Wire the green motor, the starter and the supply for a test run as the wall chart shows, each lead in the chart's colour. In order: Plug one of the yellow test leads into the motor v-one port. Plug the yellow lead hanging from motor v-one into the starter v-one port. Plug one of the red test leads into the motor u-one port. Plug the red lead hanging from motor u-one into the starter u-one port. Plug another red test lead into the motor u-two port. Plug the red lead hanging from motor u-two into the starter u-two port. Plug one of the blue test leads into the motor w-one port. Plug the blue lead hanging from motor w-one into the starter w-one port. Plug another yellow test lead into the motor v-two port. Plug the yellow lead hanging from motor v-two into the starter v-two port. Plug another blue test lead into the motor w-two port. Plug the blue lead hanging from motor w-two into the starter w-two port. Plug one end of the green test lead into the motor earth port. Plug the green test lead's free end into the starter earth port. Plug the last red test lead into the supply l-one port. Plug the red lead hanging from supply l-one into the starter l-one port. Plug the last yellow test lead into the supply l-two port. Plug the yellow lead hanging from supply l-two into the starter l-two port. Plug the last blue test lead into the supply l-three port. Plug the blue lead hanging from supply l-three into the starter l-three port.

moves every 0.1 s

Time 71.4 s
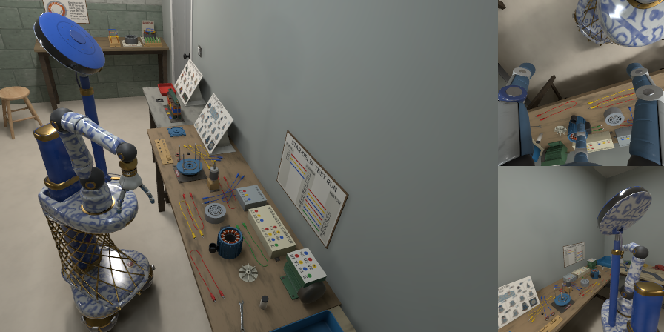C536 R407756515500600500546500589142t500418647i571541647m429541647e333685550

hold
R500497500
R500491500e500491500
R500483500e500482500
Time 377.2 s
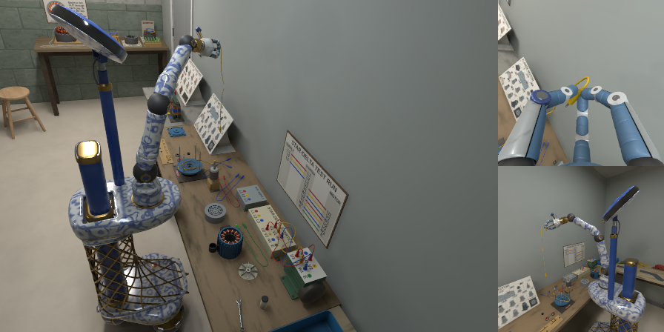C536 R478637683549530582587486453004t500486646i506505643m495506644e426666569

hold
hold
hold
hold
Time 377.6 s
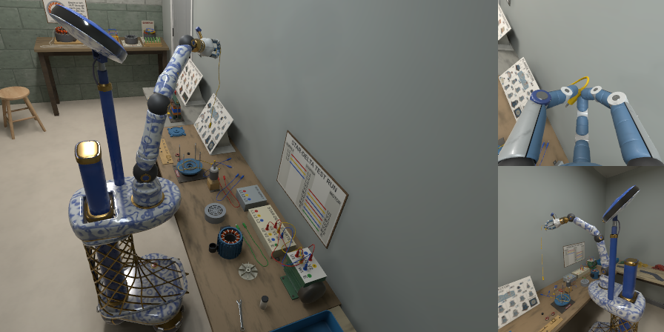C536 R478637683549530582587486453004t500486646i506505643m495506644e426666569

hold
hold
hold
B500496500
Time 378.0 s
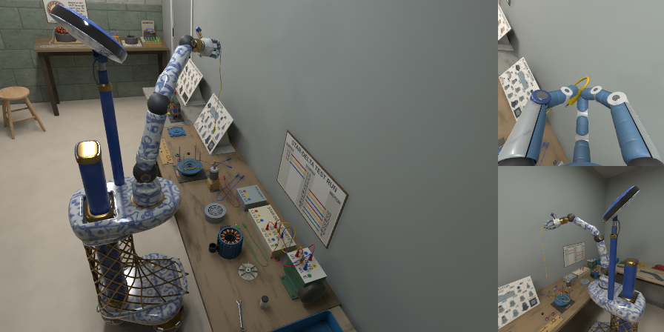C536 R478637683549530582587486453004t500486646i506505643m495506644e426666569

B500489500
B500480500
B500472501
B500464501
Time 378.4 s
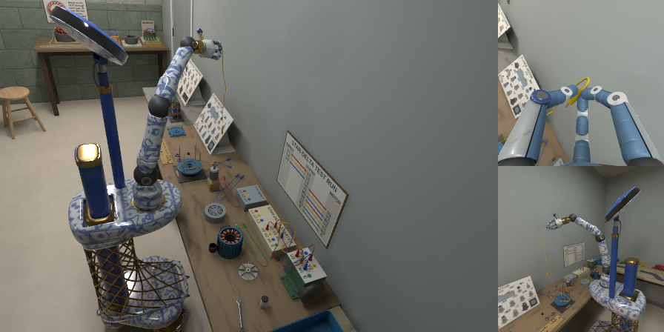C536 R481637676549530582587486453004t500486646i506505643m495506644e429666562

B500457501
B500451501
B500446501
B500442501
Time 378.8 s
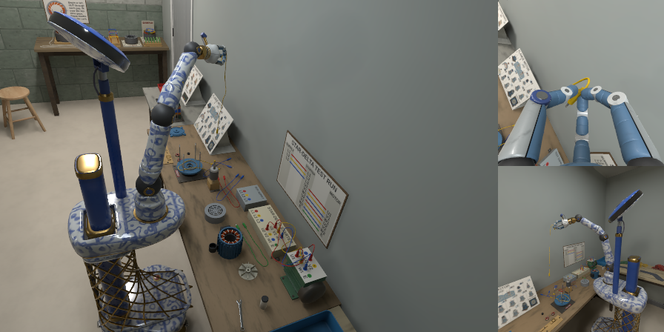C536 R488637658549530582587486453004t500486646i506505643m495506644e437666544

B500439501
B501439501
B501439501
B500441501
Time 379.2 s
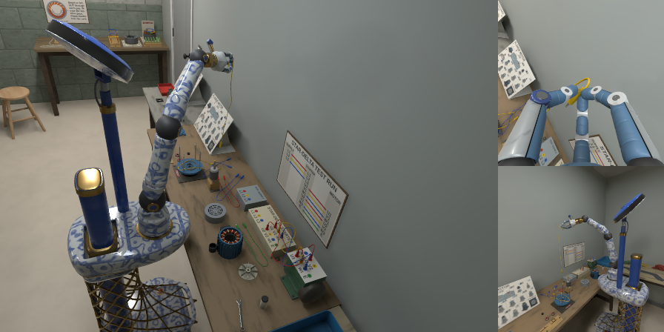C536 R498637635549530582587486453004t500486646i506505643m495506644e447666520

B500445501
B500449501
B500454501
B500461501
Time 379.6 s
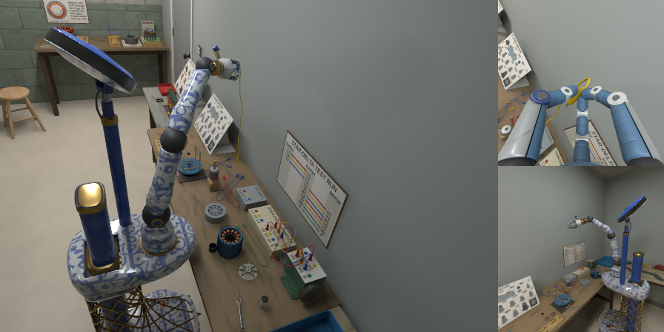C536 R505637617549530582587486453004t500486646i506505643m495506644e455666501

B500468501
B500477500
B500486500
hold
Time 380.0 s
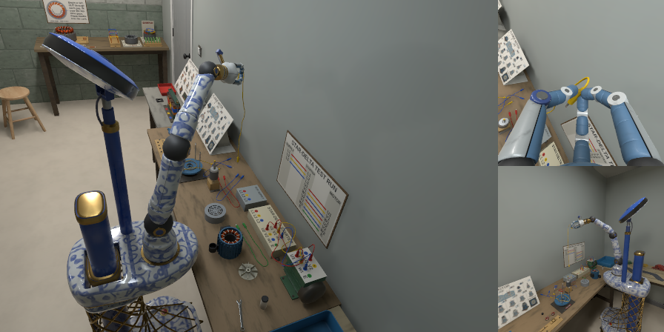C536 R510637605548530582587486454004t500486646i506505643m495506644e459666491

hold
hold
hold
hold
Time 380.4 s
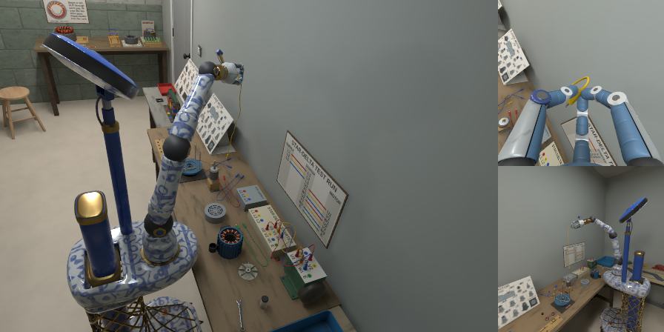C536 R510637605548530582587486454004t500486646i506505643m495506644e459666491

hold
hold
hold
hold
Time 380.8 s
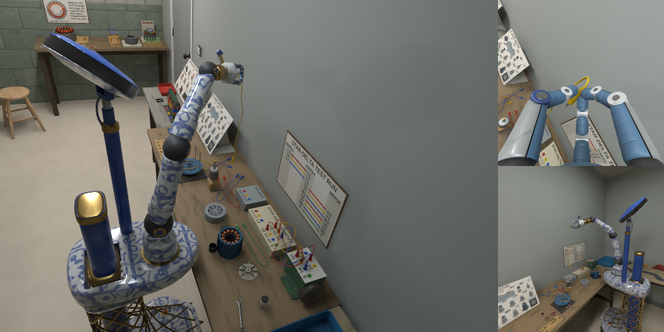C536 R510637605548530582587486454004t500486646i506505643m495506644e459666491

hold
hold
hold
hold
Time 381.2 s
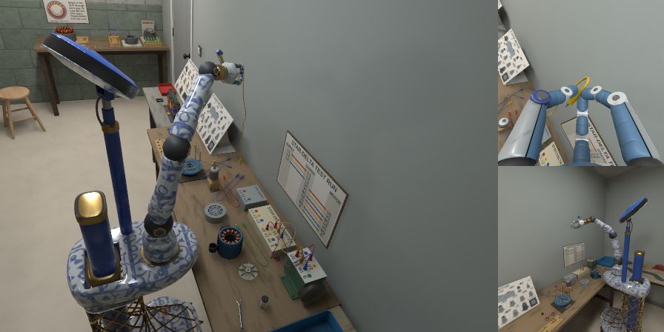C536 R510637605548530582587486454004t500486646i506505643m495506644e459666491

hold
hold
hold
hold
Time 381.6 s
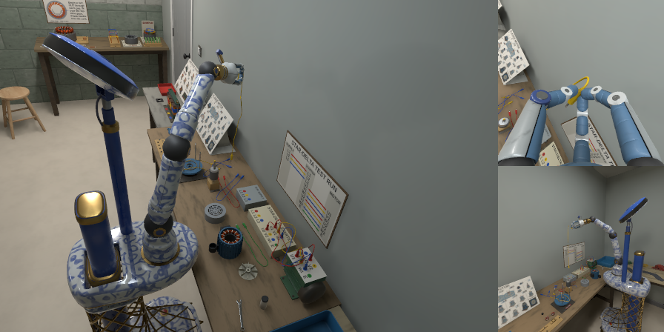C536 R510637605548530582587486454004t500486646i506505643m495506644e459666491

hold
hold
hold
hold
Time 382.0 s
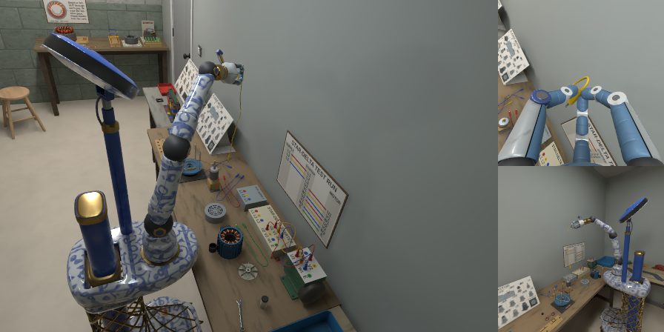C536 R510637605548530582587486454004t500486646i506505643m495506644e459666491

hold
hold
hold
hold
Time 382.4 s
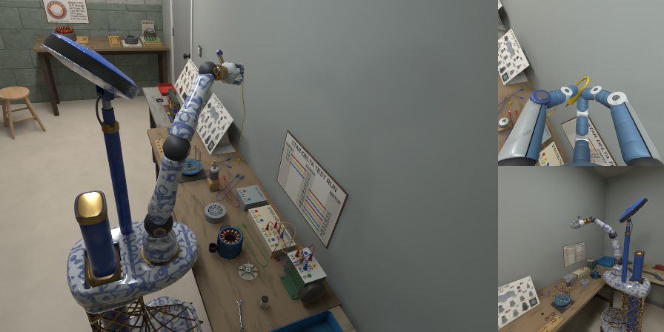C536 R510637605548530582587486454004t500486646i506505643m495506644e459666491

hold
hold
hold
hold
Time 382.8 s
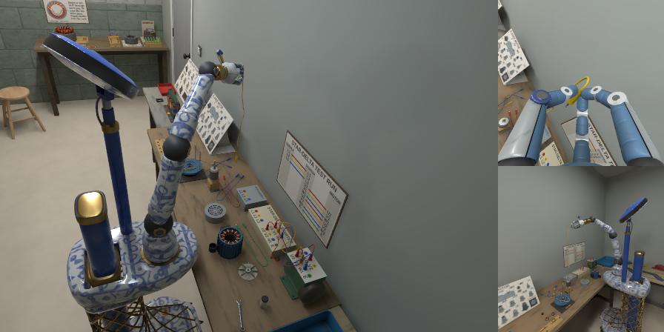C536 R510637605548530582587486454004t500486646i506505643m495506644e459666491

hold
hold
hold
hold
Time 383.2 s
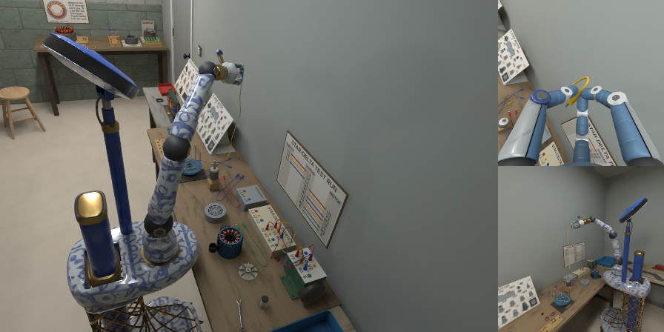C536 R510637605548530582587486454004t500486646i506505643m495506644e459666491

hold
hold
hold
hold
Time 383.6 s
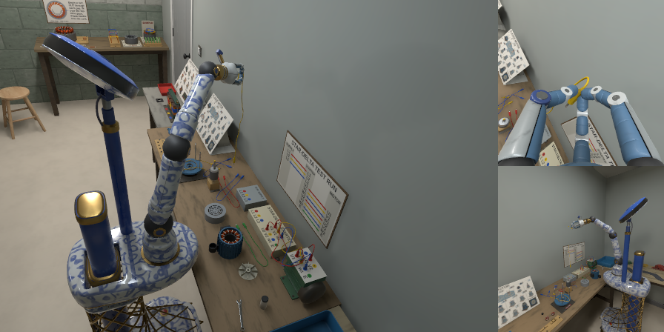C536 R510637605548530582587486454004t500486646i506505643m495506644e459666491

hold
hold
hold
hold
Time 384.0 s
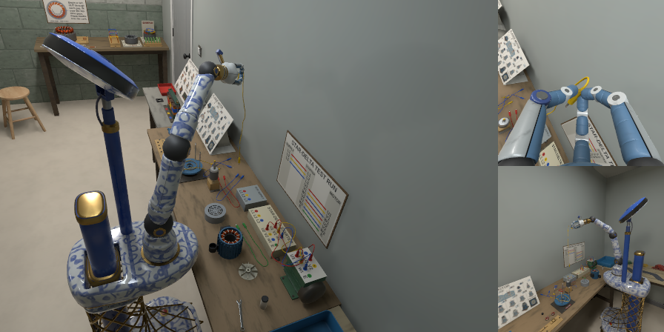C536 R510637605548530582587486454004t500486646i506505643m495506644e459666491

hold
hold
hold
Re496499501
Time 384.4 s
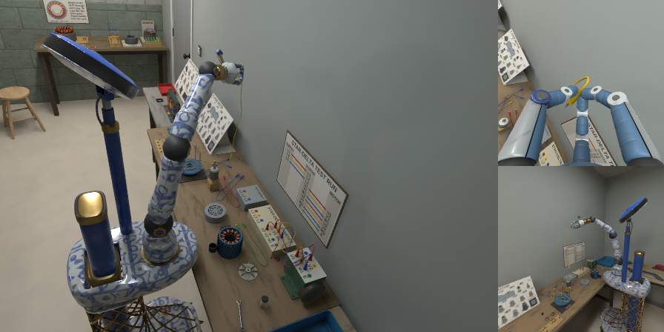C536 R510637605548530582587486454004t500486646i506505643m495506644e459666491

hold
R500499499e491499502
Re490499502
hold
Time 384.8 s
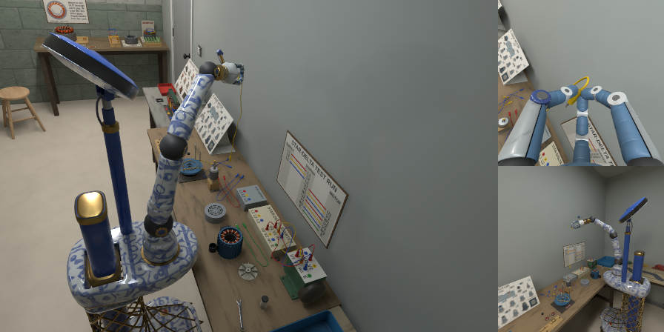C536 R510637605548530582588486454004t500486646i506505643m495506644e456666492

R502500492
R506501480
R507501471499502501500
R506501471497504503500t500518490i484489488m516488487
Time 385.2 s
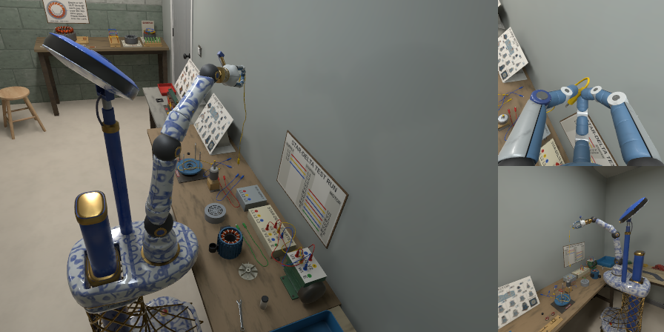C536 R512637598549530582587486453004t500486646i506506643m495506644e450664487

R506503473495505504500t500521488i482487485m519486484
R508504470493507505500t500523486i479486483m521485482
R508504465492509505500t500524485i478485481m523484480
R509504461492510505500
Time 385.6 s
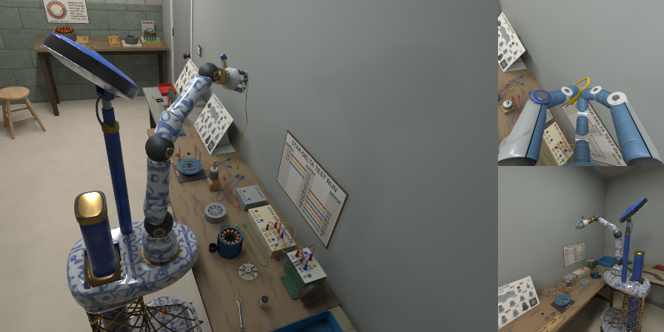C536 R514638585554540574583487446003t500487646i506505643m495506644e445664485

R510505458493510505500
R510505455493511505500
R510505452493511504500
R510505450492511504500e489500492
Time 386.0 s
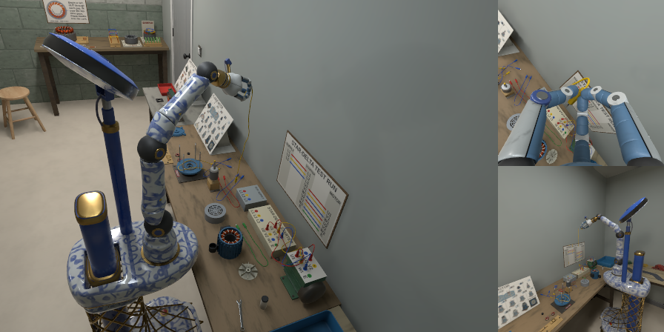C536 R518641566561550562576486436003t500487646i506505643m495506644e439664482

R509505450493511504500
R509506450493512504500
R507507450493512504500
R505507449494513505500
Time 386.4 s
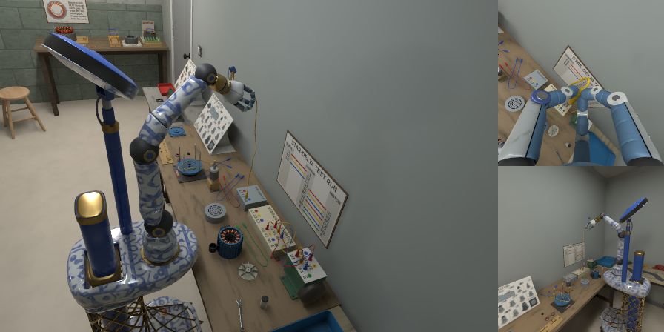C536 R522644545567558547566484426003t500487646i506505643m495506644e434664479

R504509449496514507500
R504511450497515510500
R502513451498516512500
R501514450499517513500
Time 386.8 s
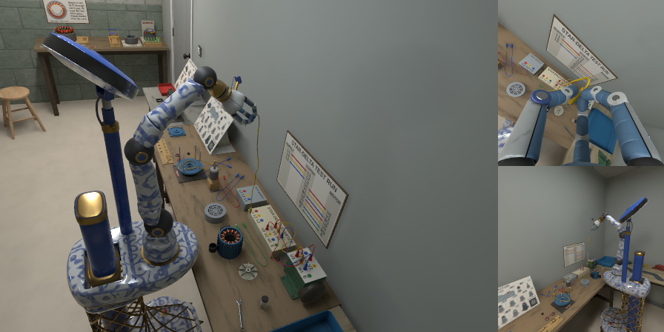C536 R523648524566568531552489415003t500487646i506505643m495506644e430664478

R498515451500518513500
R495515452500519513500
R493516454499520513500
R491516455499521512500
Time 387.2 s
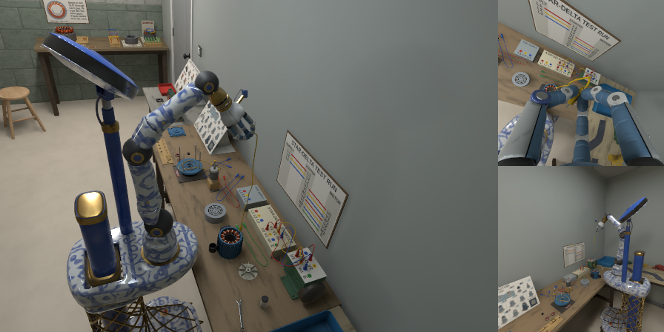C536 R520655504559579516530497405003t500487646i506505643m495506644e429665478

R489518457499521512500
R486520460500522512500
R486523463501523513500
R486526465503524514500
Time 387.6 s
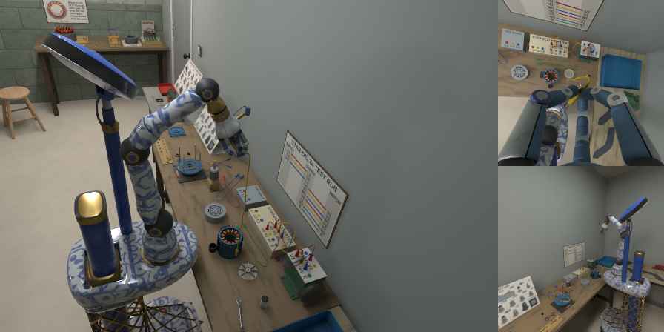C536 R514663486547588501499501400003t500487646i506505643m495506644e426665479

R487529469504524514500
R487530472505524515500
R487527477505522513500
R488522480504518511500
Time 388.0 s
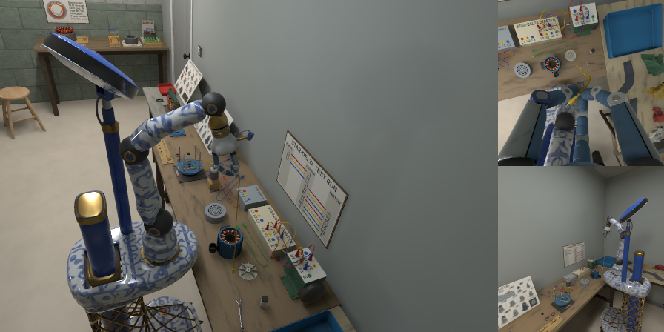C536 R508676474528596495466505406003t500487646i506505643m495506644e425665480

R487520484502511507500
R489524487
R490523491
R492514493
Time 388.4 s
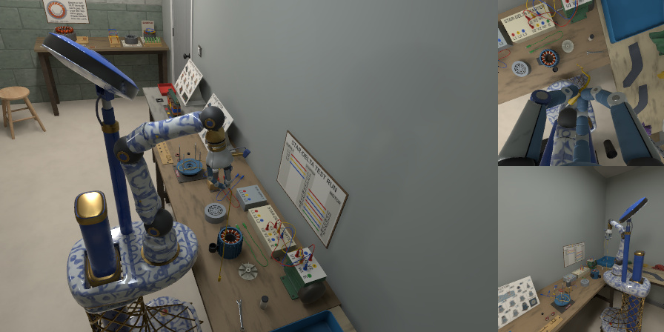C536 R504684469522597495457505410003t500487646i506505643m495506644e420667481

R495508495
R497508497t500522487i480486484m520485483
R498508499t500517491i485489490m515488489
R499508500
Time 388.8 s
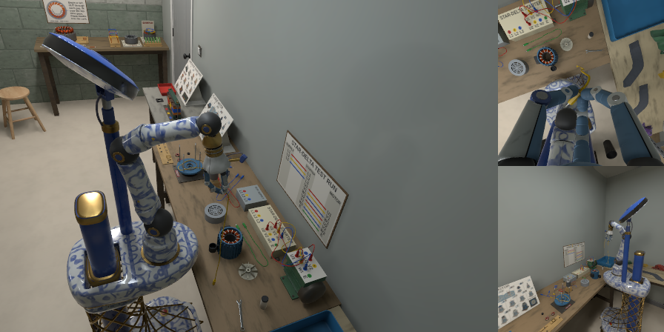C536 R501689467522597495457505410004t500487646i506506643m495506644e417667482

R500508500i485489489
R500509500
R500510500
R500512500
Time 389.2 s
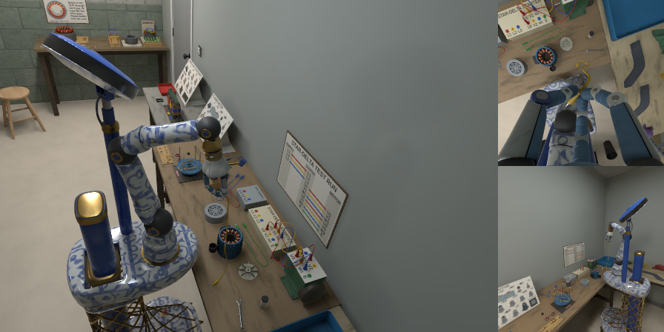C536 R501692467522597495457505410004t500486646i505505644m494506644e415668482

R501517500e494502493
R504523501e494502491
R509531502501497500500t500519489i484489487m517488486e498501497
R516539503502494500500t500521488i481487485m519486484e502499501
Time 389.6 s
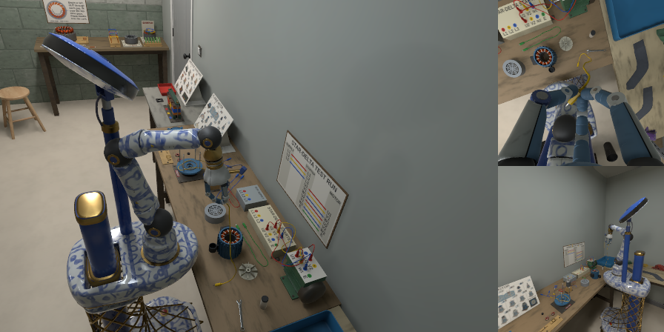C536 R503703468521598495458505409004t500486646i505505644m494506644e413669480

R525540503504490498500t500523486i479486482m522485481
R534536501506485495500t500524485i478485481m523484480
R541530499508482492500t500525485i477485480
R545525498508480490500
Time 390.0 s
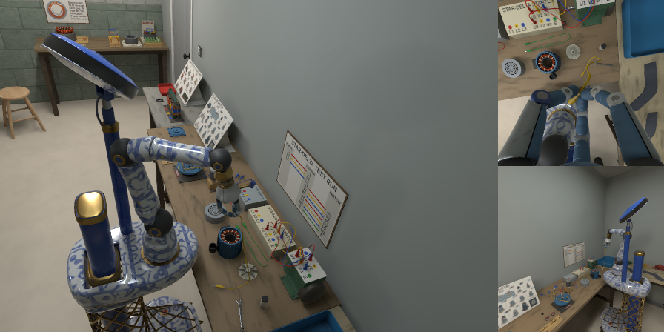C536 R517718469526596507477514404003t500487646i505506643m494506644e420666477

R546522498508479488500t500524485
R547521498508479487500
R547521498507480486500i478484480m523483479
R548522497506481485500
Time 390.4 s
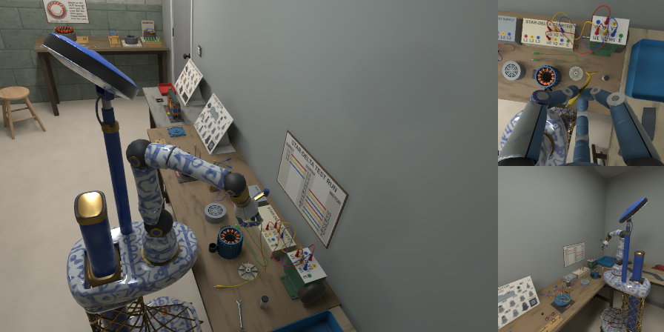C536 R537727468536589527509525404003t500487646i505506643m495506644e436664474

R547522497506481484500
R547522497506482483500
R548522497505483482500
R548522497504483481500
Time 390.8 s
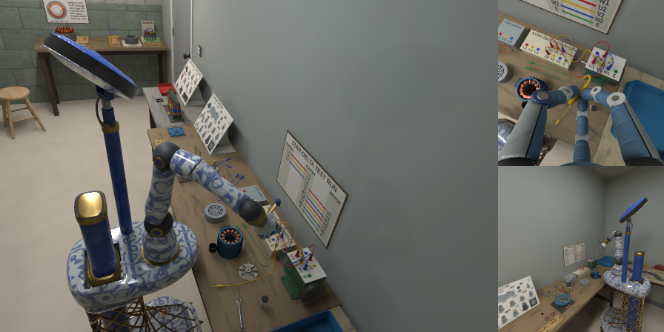C536 R557737468545578544540527412003t500487646i505506643m495506644e457665474

R548522497504484480500
R548522497504485479500
R548522498504486478500
R548522498503487478500
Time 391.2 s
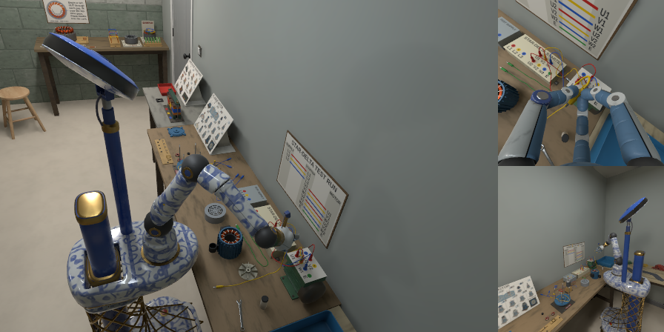C536 R577746467552561559565516426003t500487646i505506643m495506644e481673470

R549522498503488477500
R548522498503489476500
R547524500505491476500
R546526504507493476500
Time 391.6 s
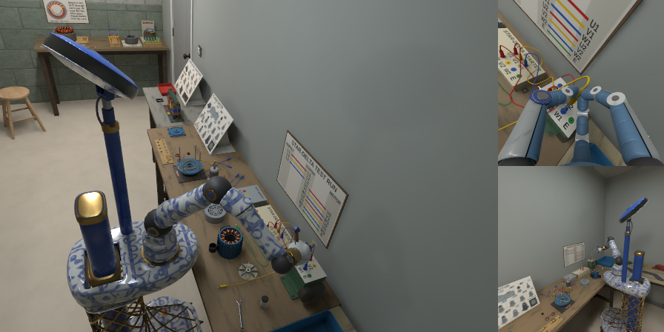C536 R594754467557544569578499437003t500487646i505506643m495506644e500689462

R540531510509496477500
R530536515512499481500
R518537514511500487500
R508532508506501493500
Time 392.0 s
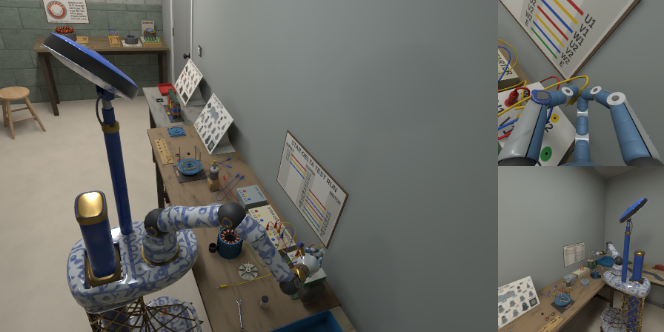C536 R609767472561518577579485441003t500487646i505506643m495506644e514709454

R502521503
R500509500t500522487i480486483m521485482
Rt500517491i485489489m516488488
hold
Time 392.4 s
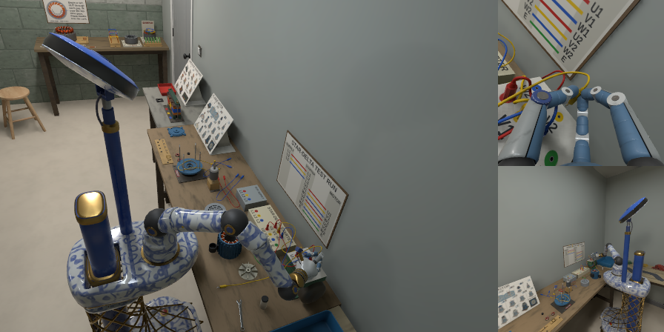C536 R610775473563513577578484439003t500487646i505506644m494506644e515713453

hold
R500504497
R500510494500500501500t500518490
R499513495501500502500
